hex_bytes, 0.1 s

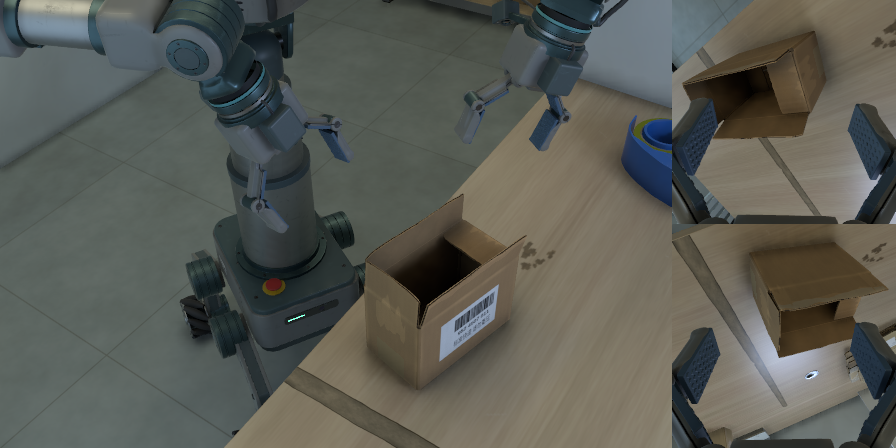R -54 511 626, 40 92 5, 67 -33 67, 96. L 162 518 711, -35 93 -8, 89 36 29, 96. Camera 753, -4 67 75, 100 6 0

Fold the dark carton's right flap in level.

7867B188C80B7DA84267C7D585989E8167CF85567C
